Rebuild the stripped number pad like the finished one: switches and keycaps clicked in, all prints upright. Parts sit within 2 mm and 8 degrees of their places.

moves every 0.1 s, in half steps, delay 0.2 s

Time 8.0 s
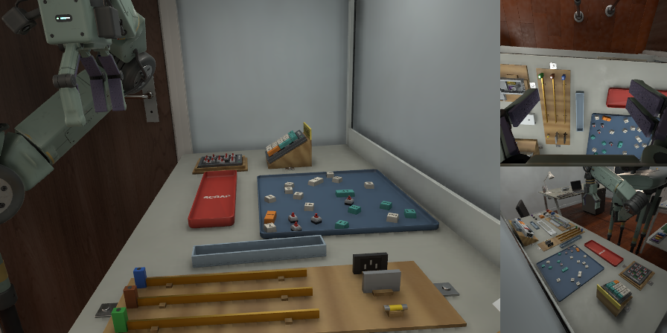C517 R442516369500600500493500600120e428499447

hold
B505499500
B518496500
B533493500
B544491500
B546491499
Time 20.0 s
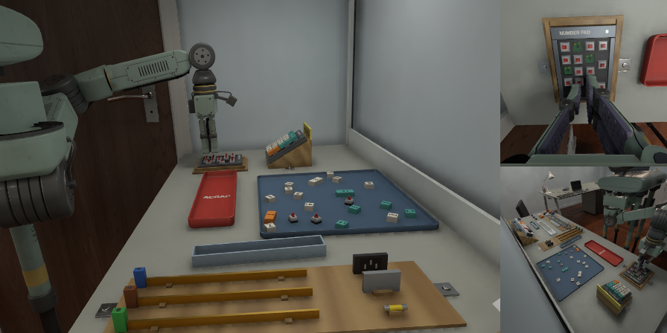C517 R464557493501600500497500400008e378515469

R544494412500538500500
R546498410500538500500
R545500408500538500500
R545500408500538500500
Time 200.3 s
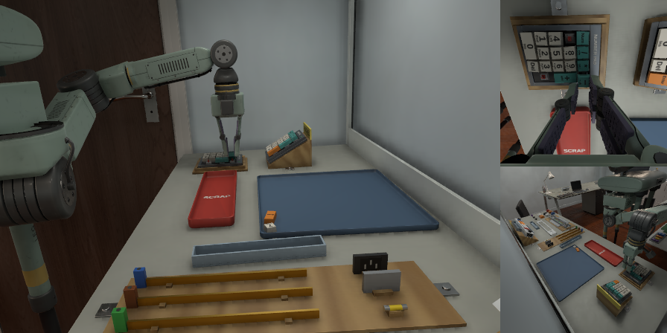C517 R478557483500600500600500500016e390514472

hold
hold
R500504500
R500508500
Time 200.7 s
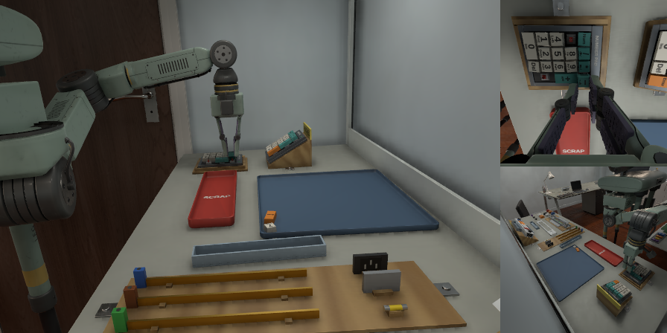C517 R478557483500600500600500501016e390514471

R500512500500498500500
R500514500
R500510500
R500504500500500500510
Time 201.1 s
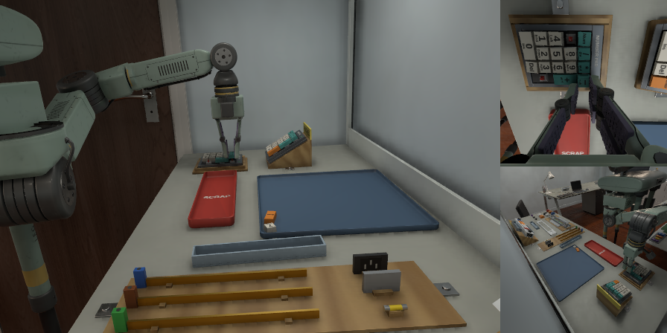C517 R478559483500600500600500502016e390514472

R500502500500500500506
hold
hold
hold
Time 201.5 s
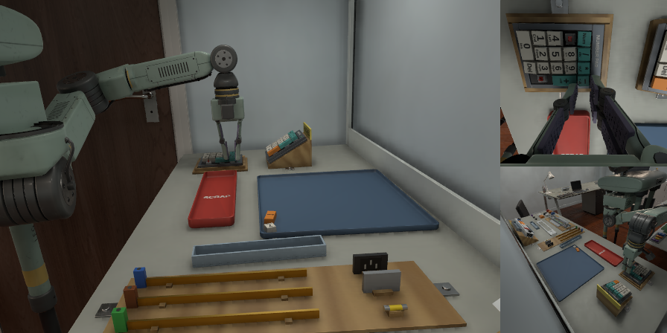C517 R478560483500600500600500502021e390515472

hold
R500498504
R499494508
R499494514
R499496516
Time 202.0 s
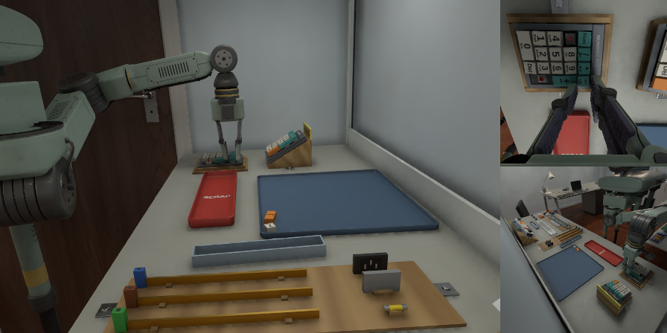C517 R478560483500600500600500502022e390515472

R499498510
hold
hold
R500500500500500500486
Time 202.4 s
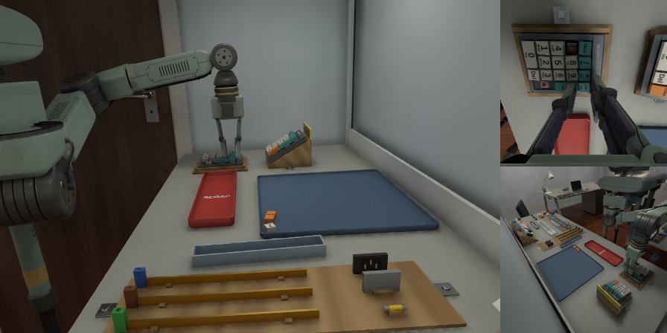C517 R478559486500600500600500502022e390515472

hold
hold
hold
hold
hold
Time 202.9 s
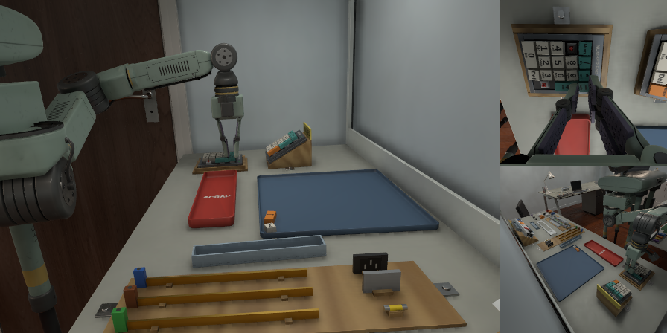C517 R478559486500600500600500502010e390515472

R500506500
R502516500
R500522500
R500530500
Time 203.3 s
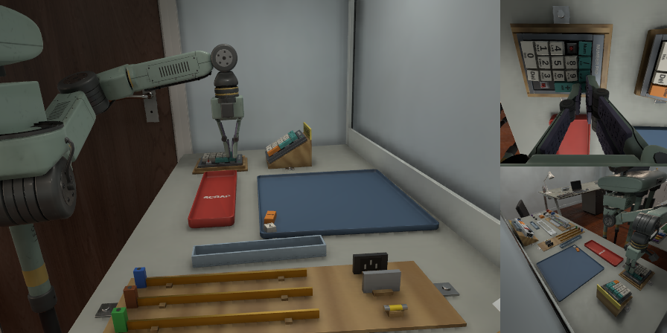C517 R478560486500600500600500502006e390515472

R500534500
hold
hold
R500512500
R500492500498502502500
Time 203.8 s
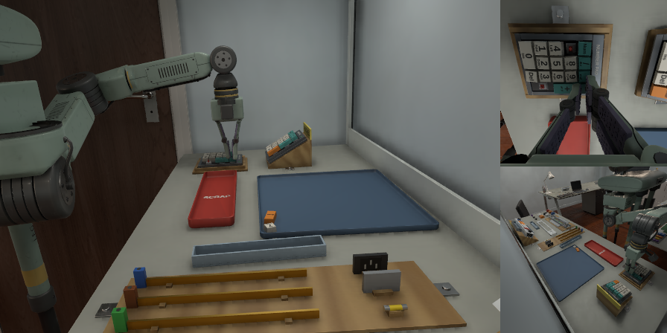C517 R478560486501600501600499502006e390515472

R503482494498506500500
R503478486500514500516
R509484471500534500500
R514490453500554500500
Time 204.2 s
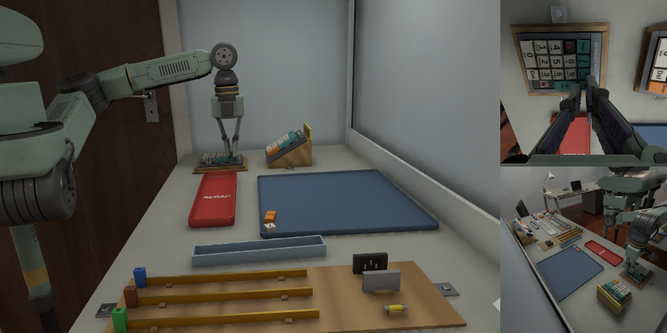C517 R478558485500600500600500499006e390515472

R516492439500568500500
R516494433500576500500
R518498433500576500500
R518500433500576500500
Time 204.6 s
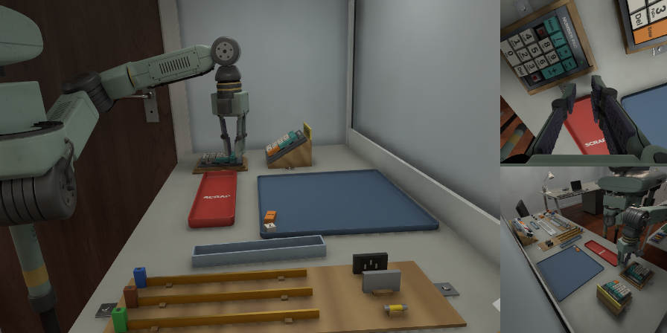C517 R481556474500600500590500457022e392515472

R518500431500576502500
R518500431500576502500
R518502435498574500500e526494498
R518500435498574500500e526490496
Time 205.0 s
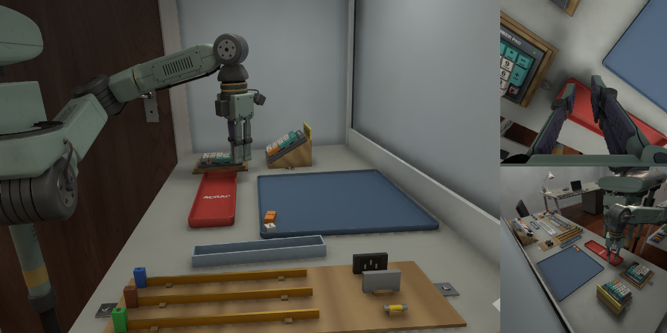C517 R485555459500600501551501414022e398517474

R516500433500574500500
R518502431500578500500
R518500435498576500500e542506500
R518500433498576500500e537486491
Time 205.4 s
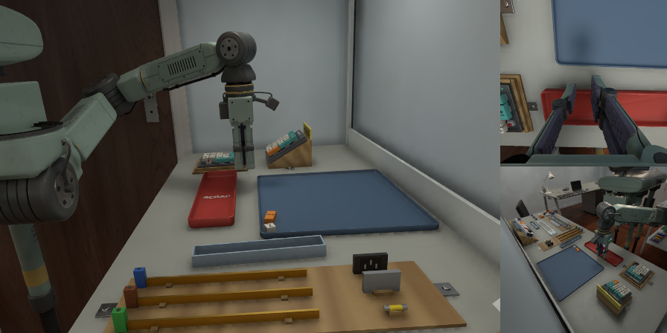C517 R488556444500600501496501400022e405517473

R516500431500576500500e541492492
R516500433500576502500e551506495
R518500435500576502500
R518502433500576500500
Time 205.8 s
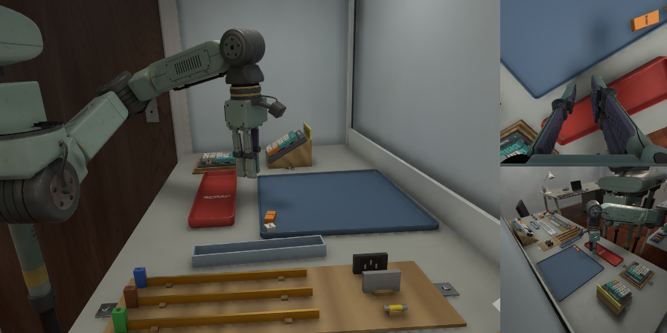C517 R492555430500600501442501419022e414517472

R518502431498576500500e546490484
R518504433498574500500e546486480
R518508435500572500500e556506483
R518516435500572500500
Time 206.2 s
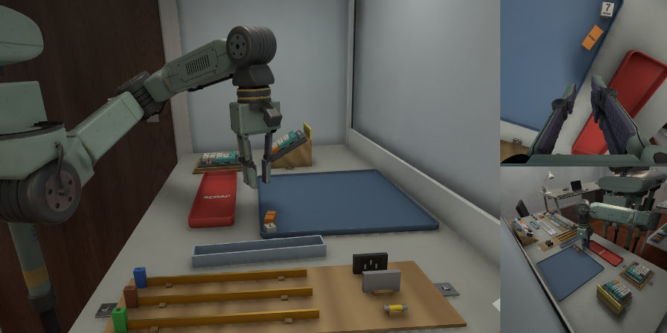C517 R496556415500600500407500464022e426517470

R515518445500560500500
R510518455498546500500
R507516470498528500500e521506492
R503512486500512500500e502490496
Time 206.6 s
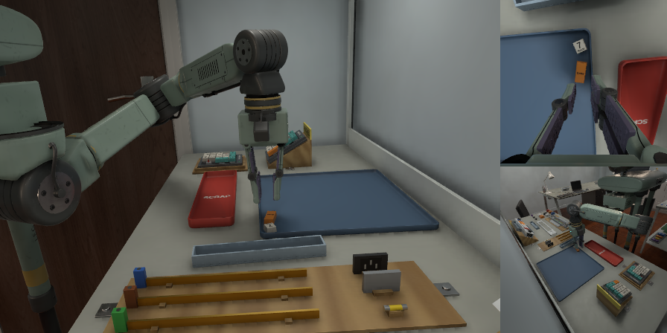C517 R499559402500600501401500513022e438520466

hold
hold
hold
R500502500500500500486
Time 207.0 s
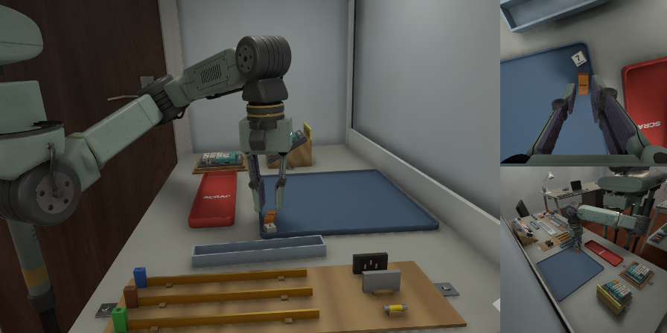C517 R500561399500600500403500523022e441520464

R500504500
R500508500
R500510498
R500508498
